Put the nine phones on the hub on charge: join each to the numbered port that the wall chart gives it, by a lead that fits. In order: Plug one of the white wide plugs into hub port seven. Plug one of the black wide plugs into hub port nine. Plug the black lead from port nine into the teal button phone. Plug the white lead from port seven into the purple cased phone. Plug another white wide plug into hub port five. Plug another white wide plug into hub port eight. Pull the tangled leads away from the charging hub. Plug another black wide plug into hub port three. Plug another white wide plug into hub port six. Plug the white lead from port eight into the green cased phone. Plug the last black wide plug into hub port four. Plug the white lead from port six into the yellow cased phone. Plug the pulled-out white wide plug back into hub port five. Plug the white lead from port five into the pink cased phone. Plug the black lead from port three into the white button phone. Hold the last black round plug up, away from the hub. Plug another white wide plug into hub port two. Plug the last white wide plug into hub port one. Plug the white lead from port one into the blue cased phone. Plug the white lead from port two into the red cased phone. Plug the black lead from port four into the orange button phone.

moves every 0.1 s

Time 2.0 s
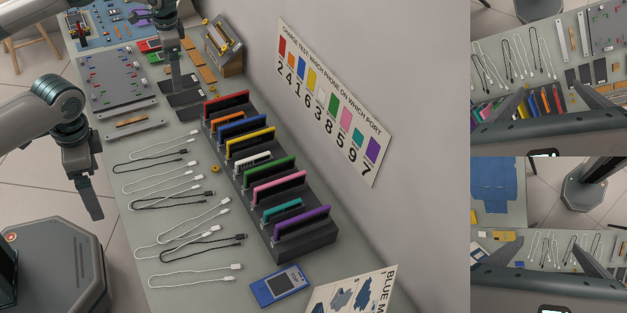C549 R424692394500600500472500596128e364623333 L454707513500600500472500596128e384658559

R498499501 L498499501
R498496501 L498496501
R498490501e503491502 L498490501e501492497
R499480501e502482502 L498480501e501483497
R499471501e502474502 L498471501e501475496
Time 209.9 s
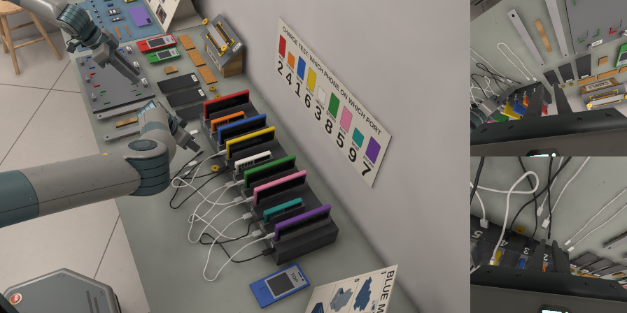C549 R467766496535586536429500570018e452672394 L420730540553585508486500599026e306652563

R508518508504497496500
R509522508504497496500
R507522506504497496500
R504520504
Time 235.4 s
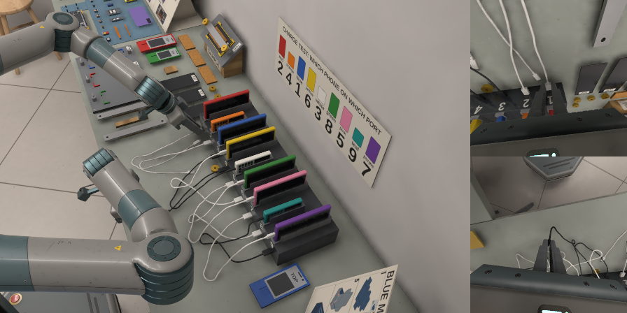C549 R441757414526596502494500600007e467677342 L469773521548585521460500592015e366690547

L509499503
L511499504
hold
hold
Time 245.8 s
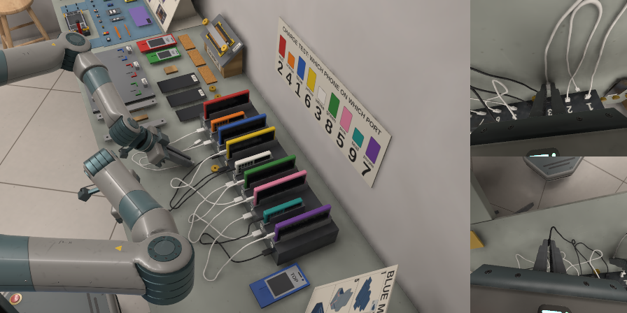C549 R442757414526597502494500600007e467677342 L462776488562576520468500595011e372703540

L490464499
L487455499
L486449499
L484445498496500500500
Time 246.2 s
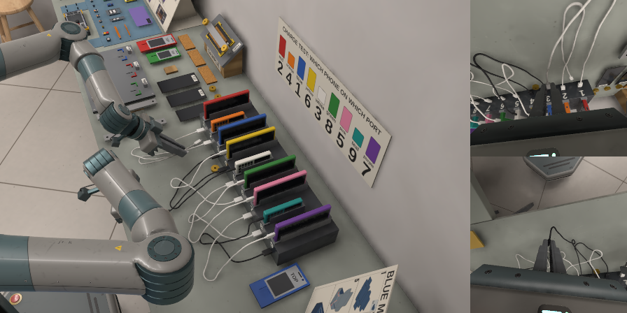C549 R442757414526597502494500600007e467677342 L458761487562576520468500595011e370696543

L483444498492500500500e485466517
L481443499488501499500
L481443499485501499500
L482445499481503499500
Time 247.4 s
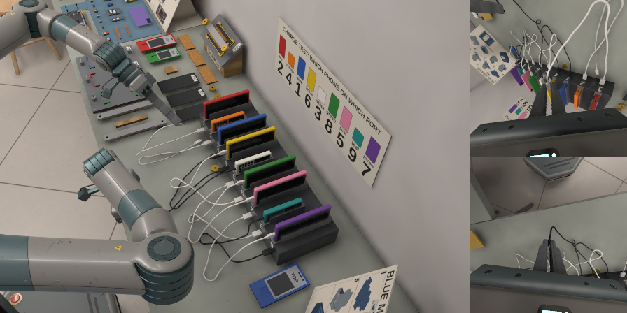C549 R442757414526597502494500600007e467677341 L459731487570561462478568570011e341685558

L530530501469490485500
L524532500471490486500
L519531500472491487500
L515529500475492489500
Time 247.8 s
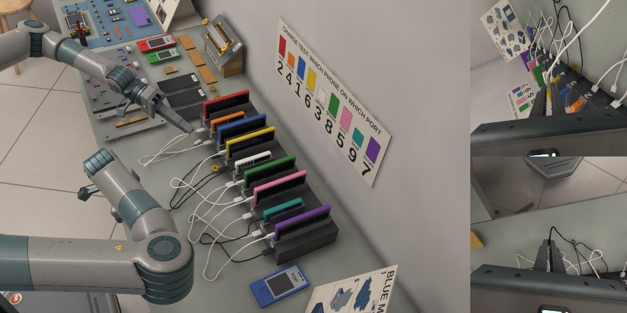C549 R442757414526597502494500600007e467677342 L468741487582535454484590540011e337702555

L512526501476493490500
L510522501478493490500
L508519502479494490500
L509517502479494490500
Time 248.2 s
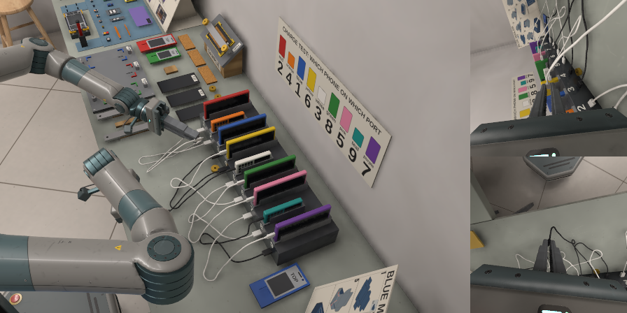C549 R442757414526597502494500600007e467677342 L471748488588514454493599515011e336715551

L512514505481495490500
L516512506486496493500
L519508508493498496500
L518504507
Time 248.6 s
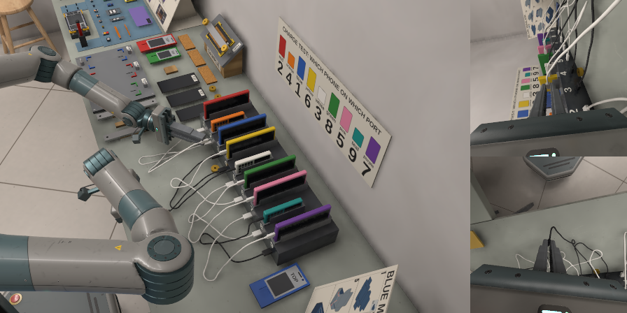C549 R442757414526597502494500600007e467677342 L477752491590500456500600500011e341720547

L515501506
L509500503
hold
hold
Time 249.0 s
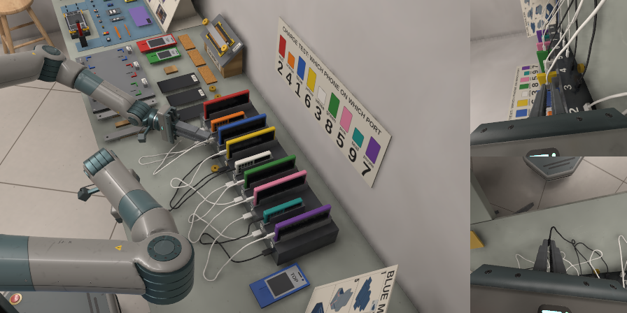C549 R442757414526597502494500600007e467677342 L480753492590500456500600500011e345719546

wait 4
L499499498
hold
hold
L502497499
L504497500
L505497501
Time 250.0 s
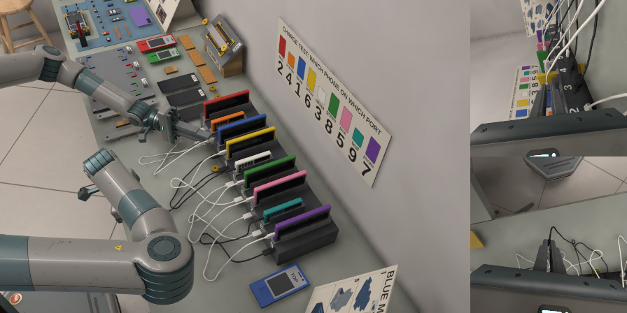C549 R442757414526597502494500600007e467677342 L481753492590500456500600500011e346719546

L505498501
L504498501
L504498501
L504499501
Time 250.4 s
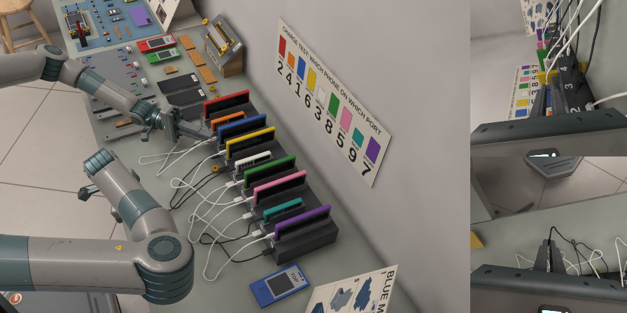C549 R442757414526597502494500600007e467677342 L482752492590500456500600500011e347718546

L505499501
L506498502
L506498503
L508498504
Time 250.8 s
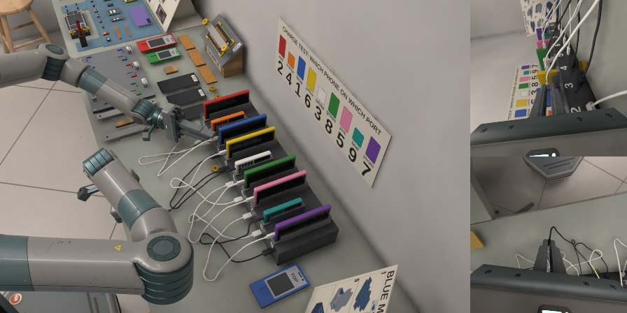C549 R441757414526596502494500600007e467677342 L483752493589500455500600500011e349717545

L509498505
hold
L508498504
hold
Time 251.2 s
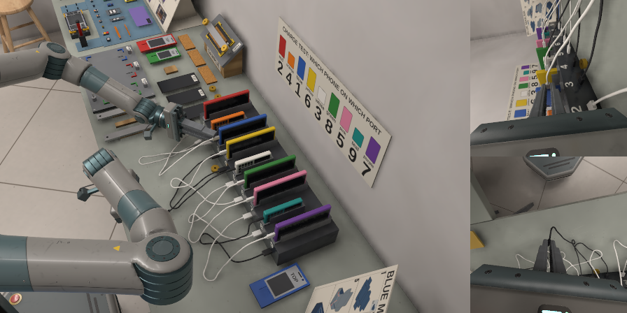C549 R441757414526597502494500600007e467677342 L485752493589500455500600500011e351716545

hold
hold
L502498500
L499498499500498500511
L498499498
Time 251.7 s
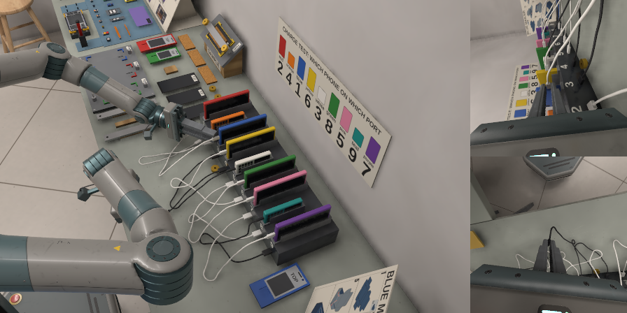C549 R442757414526597502494500600007e467677342 L485752494589500455500600500022e350716545

hold
hold
L496498500
L490498503501500500500
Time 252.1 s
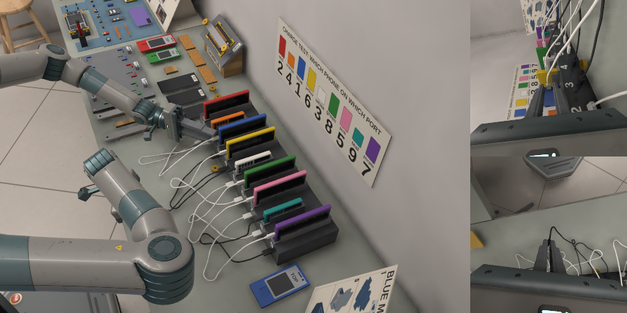C549 R442757414526597502494500600007e467677342 L484752493590500456500600500022e349717545

L482499508502500501500
L473498512507500503500
L467497514511500505500
L469496513516500507500
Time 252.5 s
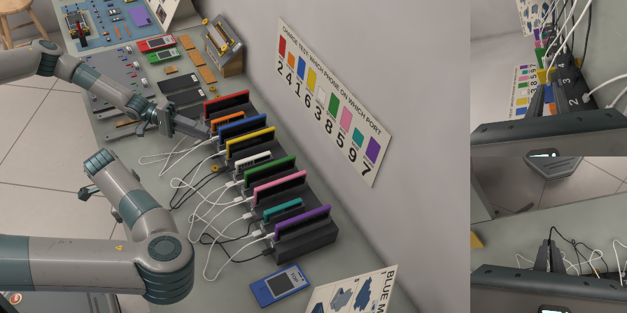C549 R442757414526597502494500600007e467677342 L477752497590505457497600506022e342714549

L474497510519500508500
L481497507521500509500
L486497505522500510500
L489496504523500511500
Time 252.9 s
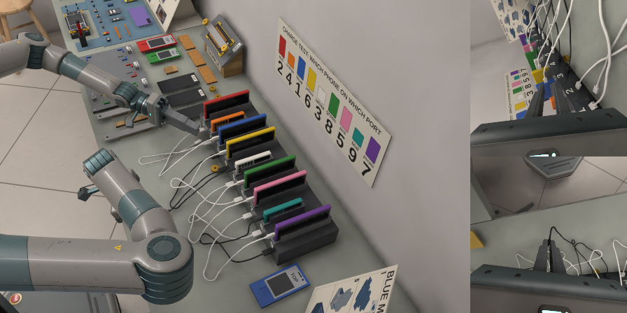C549 R441757414526597502494500600007e467677342 L470751500589524460487595528022e333711553

L490496504525499513500
L491495505527498515500e507488504
L491495507528497517500
L492494508529496518500
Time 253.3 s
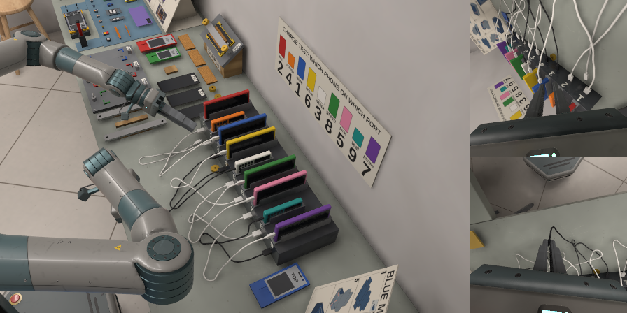C549 R441757414526597502494500600007e467677342 L467750502583548472473580554022e333709554

L492495508529495520500
L493495507527495521500
L493496507525494521500
L494498506523494520500
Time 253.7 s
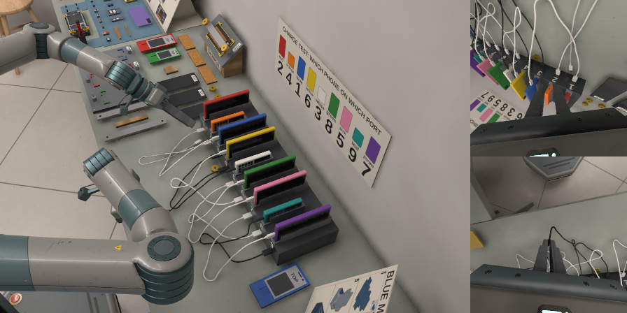C549 R442757414526597502494500600007e467677342 L465749505571570495454551573022e345702553

L494502505521495520500
L494506504519495519500
L495511504517495518500
L495519504516494518500
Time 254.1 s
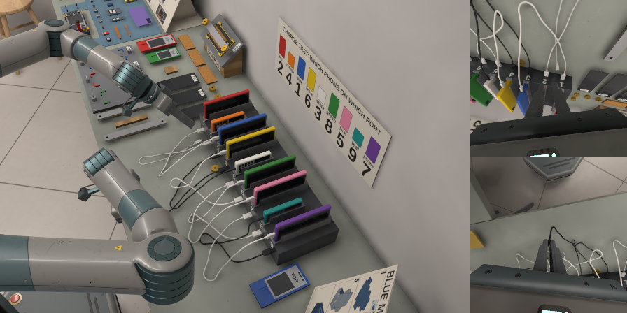C549 R442757414526597502494500600007e467677342 L464751507555582516442523578022e360697549

L495526504515494516500
L496530503511496513500
L497531501508497509500
L497527501
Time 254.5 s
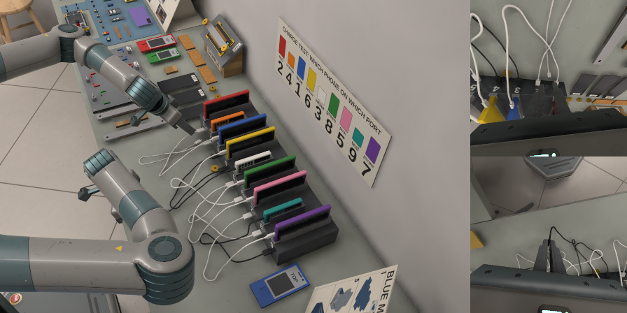C549 R442757414526597502494500600007e467677342 L463760508540587530436503577022e370698542

L498521500
L499513500
hold
hold
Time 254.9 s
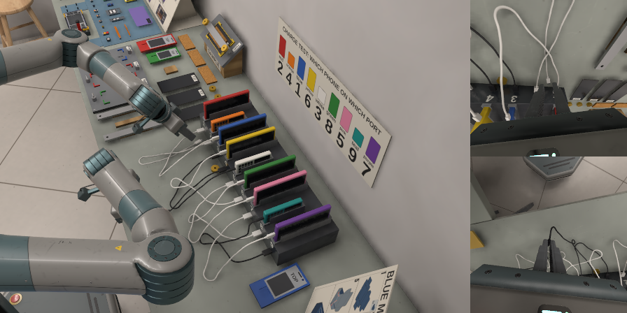C549 R442757414526597502494500600007e467677342 L462766509538587532435500576022e371700541

hold
hold
L504504503504501496496
L509509507507502492500
L513517510509503490500
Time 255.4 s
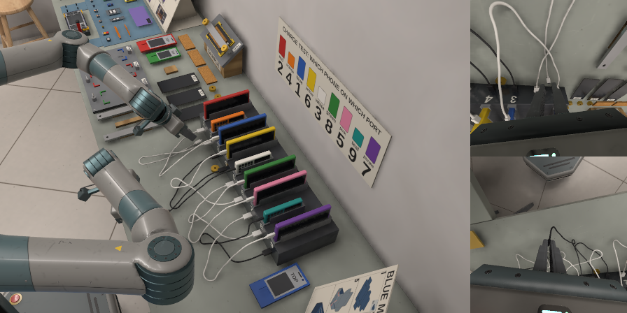C549 R442757414526597502494500600007e467677342 L464768510541584535436500577018e371702540

L513520511509503489500
L511521508507502491500
L507520505505501493500
L504515502503501496500
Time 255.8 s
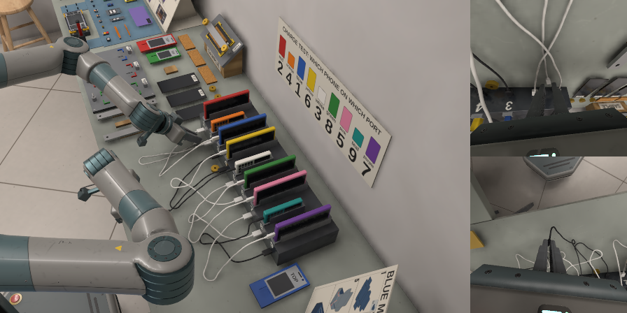C549 R442757414526597502494500600007e467677342 L468775513551576540438500578018e370707539

L501512501
hold
hold
L499500499
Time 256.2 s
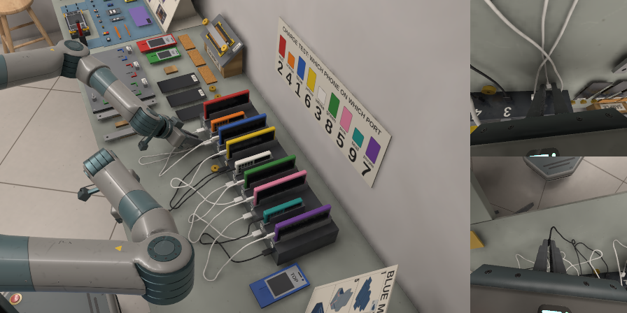C549 R442757414526597502494500600007e467677342 L468778513552575541438500579018e369709539

hold
L499500499500500500482
hold
hold
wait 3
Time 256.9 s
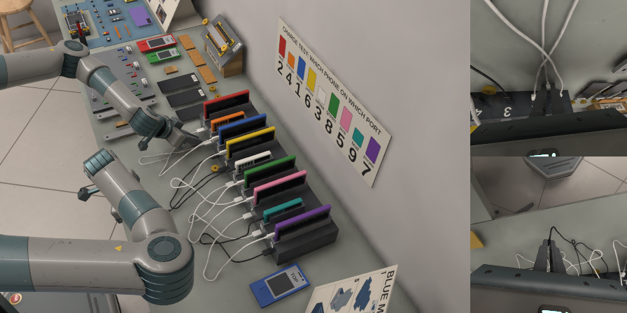C549 R442757414526597502494500600007e467677342 L468778513552575541438500579011e369709539

L497493499500500499500
L495485498499501499500
L493473497497501497500
L490464497494502495500
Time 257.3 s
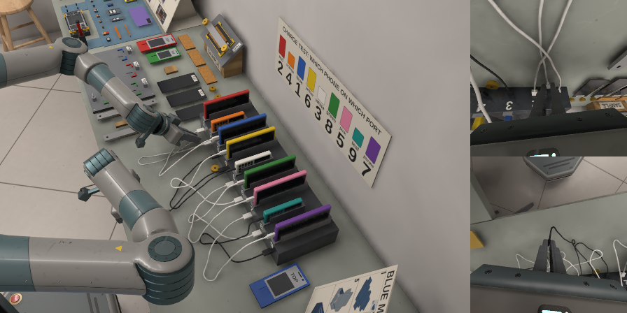C549 R442757414526597502494500600007e467677342 L467773513554574539439503579011e368708540

L488457497489503492500
L487455498485504489500
L487459499483505487500
L489465500481505486500
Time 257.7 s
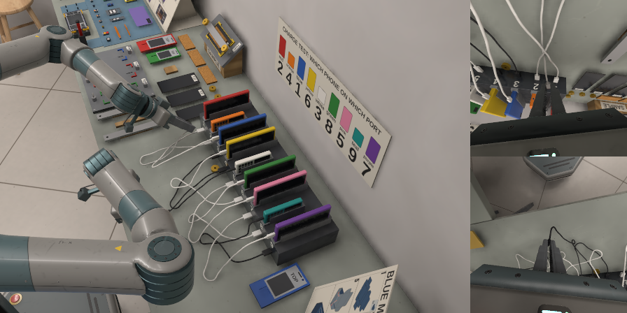C549 R442757414526597502494500600007e467677342 L463759512564573525444523580011e357702549

L490473501480505486500
L492478502478506485500
L492482503475506484500
L492485504473507483500
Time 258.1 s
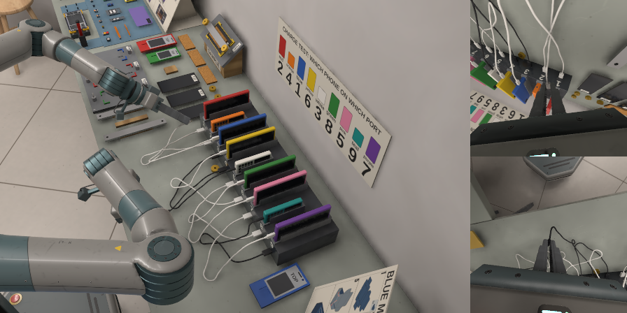C549 R442757414526597502494500600007e467677341 L460752513576564502455551573011e339701555

L493487505471507482500
L493488506469507482500
L494490506469506482500
L495492506470506483500
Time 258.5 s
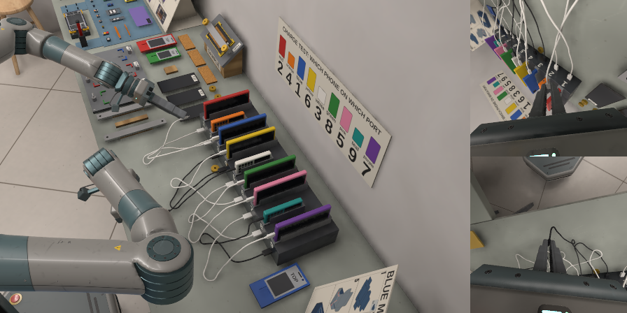C549 R441757414526597502494500600007e467677341 L458749515586545477472581553011e323701558

L496494506472505485500
L498496506474504486500
L499498505476503488500e508498500
L501501504477502489500e512507497
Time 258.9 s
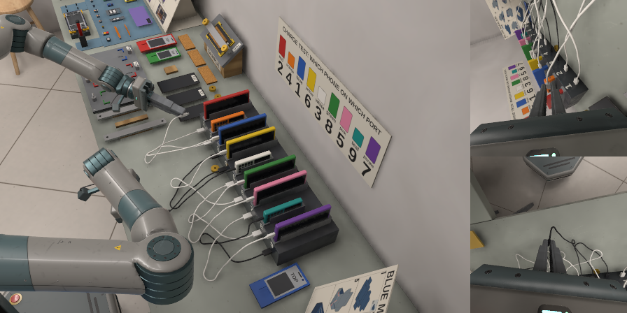C549 R442757414526597502494500600007e467677341 L458749517590522463488596527011e321699559

L506506504478502490500e518518493
L512510505479501490500e525524490
L518510507483500492500
L521508508488500494500
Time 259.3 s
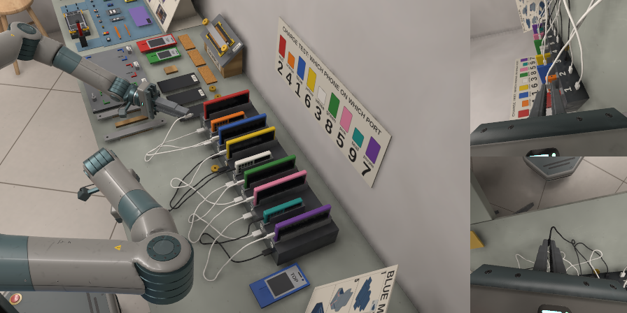C549 R442757414526597502494500600007e467677342 L462752519591504458498600504011e327705556

L520503507493500497500
L515501505
L509499503
hold
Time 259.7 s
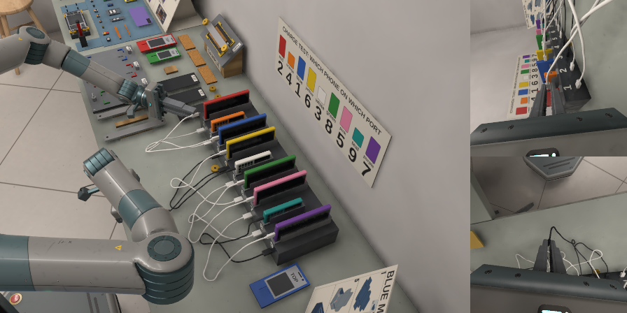C549 R442757414526597502494500600007e467677342 L467753521591500458500600500011e333707554

hold
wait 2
L502498499
L504497500500499499500
L505497501
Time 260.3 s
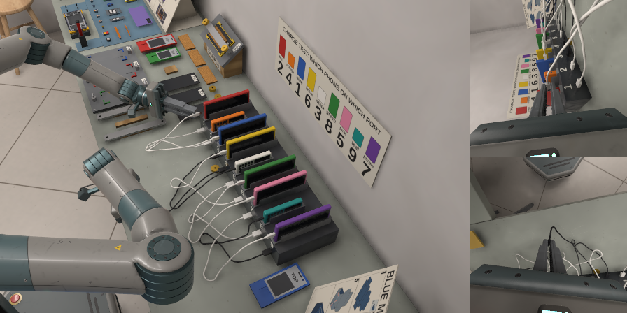C549 R441757414526597502494500600007e467677342 L468753522591500458500600500011e334707554

L505498501
L505498501
L505498501
L505498501
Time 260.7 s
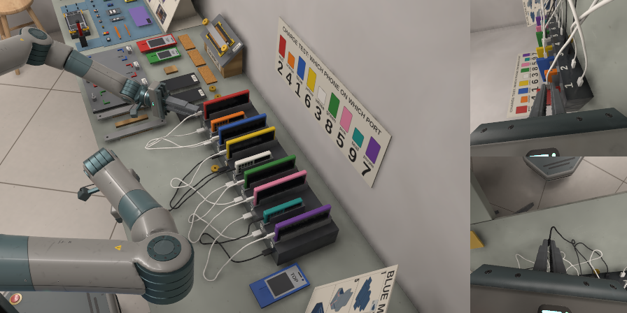C549 R442757414526597502494500600007e467677342 L470752523591500459500600500011e336708554

L505499501
L505498502
L507498503
L508498504
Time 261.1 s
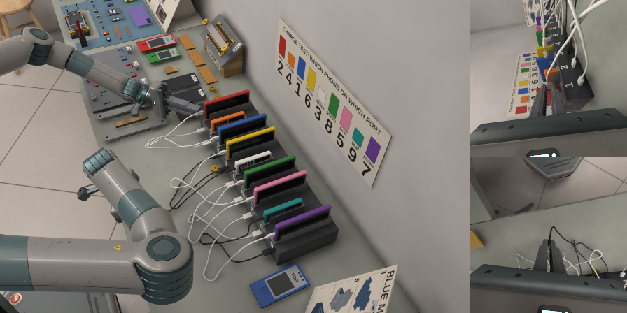C549 R441757414526596502494500600007e467677342 L471752523591499458501600500011e337708553

L510498505
L510498505
hold
hold
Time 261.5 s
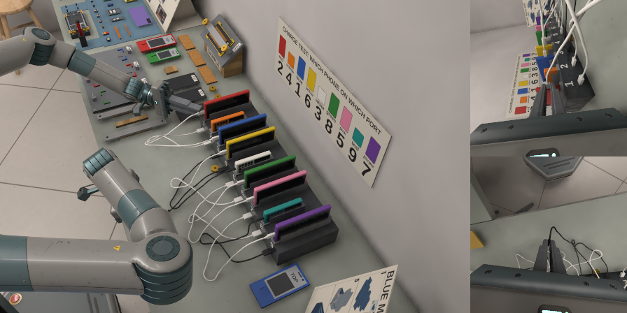C549 R441757414526597502494500600007e467677342 L472752523590500457500600500011e339707553

hold
hold
hold
R500492500 L502498500
R501484501 L500498498500498500511
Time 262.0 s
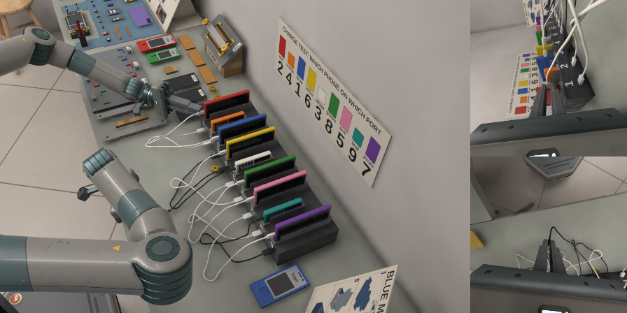C549 R441757414526597502494500600007e467677342 L472752524590500457500600500011e339707553

R502473506501498499500 L499498498
R502465513501497497500 L496499497
R504461524501495496500 L488498502501499500500
R506461536500495494500 L480496507502500501500
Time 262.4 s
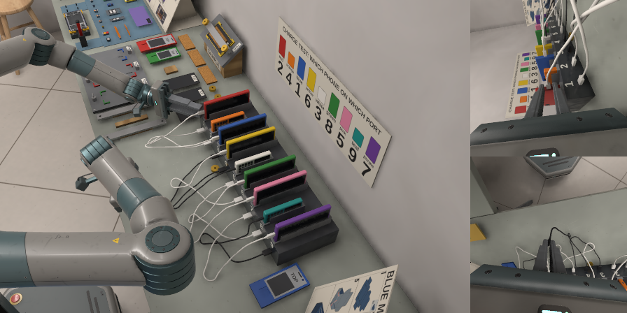C549 R443747418528596503491499600007e468670344 L471752523591500459500600500022e337708554

R510466546500494494500 L471495512507500503500
R512473553501493493500 L466493514511500505500
R513480557502493493500 L469490513516500507500
R513486558502493493500e492488546 L472487510519501508503
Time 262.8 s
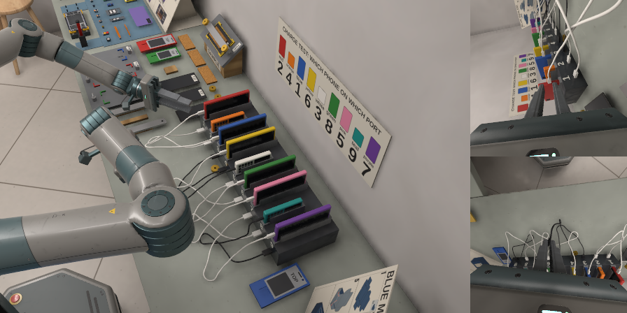C549 R447738435535594506484500599007e466663359 L461751528591508460495599510022e327701558

R514490559502493493500 L469480511517501508500
R514493560502493493500 L461474515512500506500
R514496560502493494500 L452470520504500502500
R514498561503493494500 L447468521496501498500
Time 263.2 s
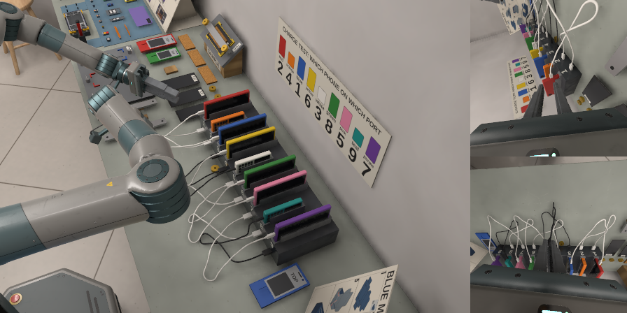C549 R451735455541591509476501597007e463661374 L450743533590521462489596525025e314688562

R514500561503493494500 L447469521490501495500
R515501561503493493500 L450472519486501494500
R515503560503494493500 L456474517486501494500
R516505560503494493500 L461478515487501494500
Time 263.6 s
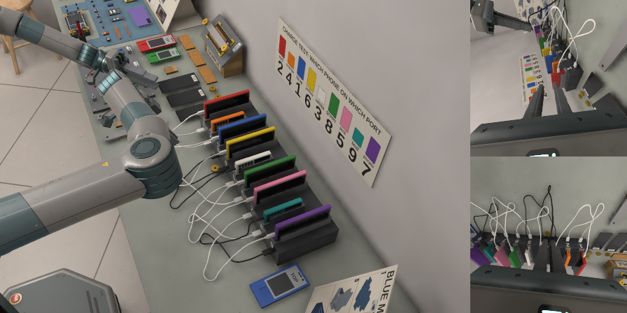C549 R456735475546588514469500595007e458662388 L433734541591511459494599513025e299683561

R516509559503494494500 L467481512488500494500
R516513557503493494500 L473485510490500495500
R515522550503494495500 L483489505
R515531541503495496500
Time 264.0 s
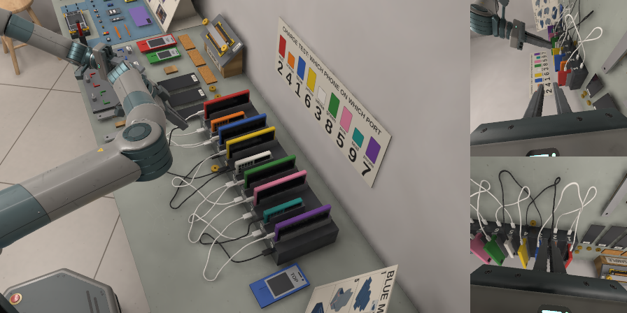C549 R462740495550585519463501593007e452666401 L424729545591501459499600501025e292681560

R516538528
R518538517502498498500
R519532510
R520523508 L499499499
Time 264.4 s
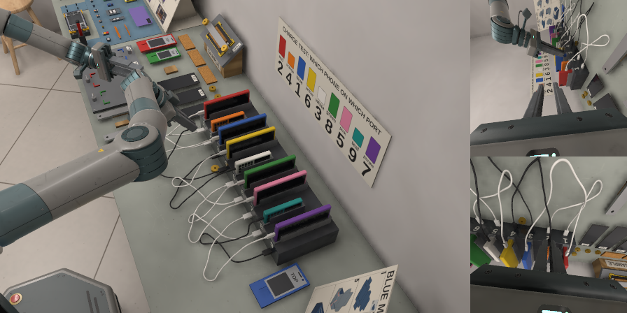C549 R468752503551583522461500592007e448675406 L423729545591500459500600500025e292681560

R518513507 L499499499
R515507505
R509502503
R505500500
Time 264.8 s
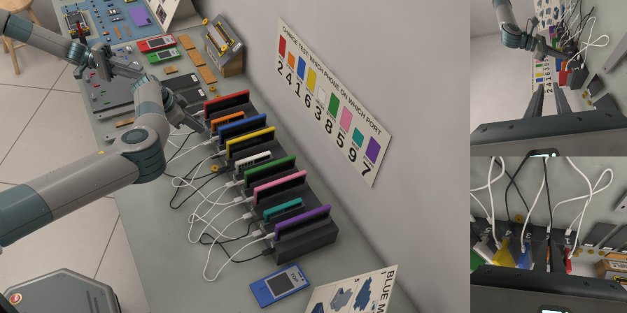C549 R473756505551583522460500592007e447678408 L423729545591500459500600500025e292681560

hold
hold
hold
hold
R501498500
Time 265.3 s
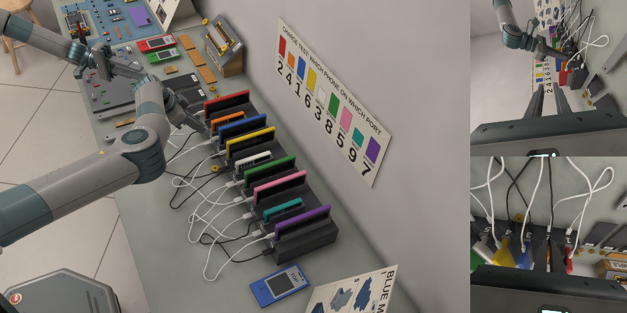C549 R474756505551583522460500592007e447678408 L423729545591500459500600500025e292681560

R503498501
R504498501
R505498501
R505498501
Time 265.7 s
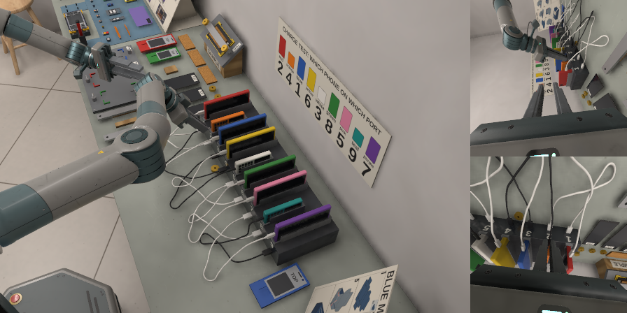C549 R475755506551583522460500592007e447678408 L423729545591500459500600500025e292681560

R504498501
R504499501
R504499501
R506498501
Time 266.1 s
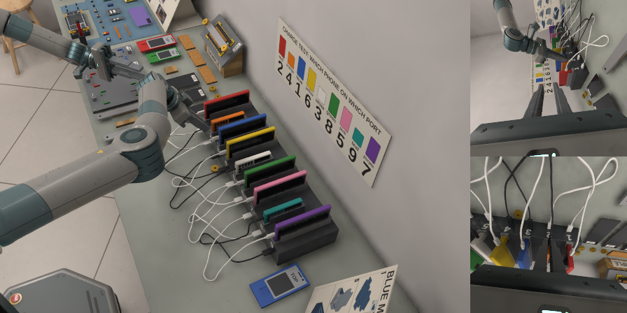C549 R476755507551583522460500592007e447678409 L423729545591500459500600500025e292681560

R508498502500500499500
R510498503
R511498503
R510498503
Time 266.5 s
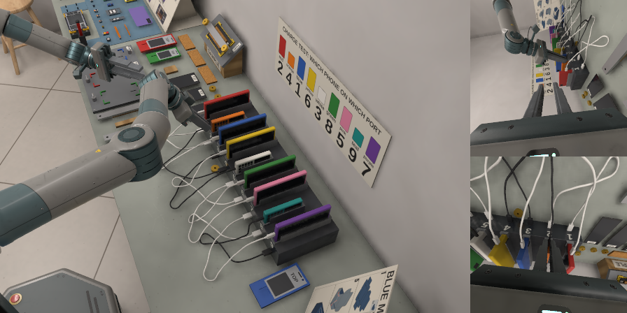C549 R478755507550584521461500592007e446678410 L423729545591500459500600500025e292681560

hold
R507498501
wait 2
R502498499
R499499498502500498511
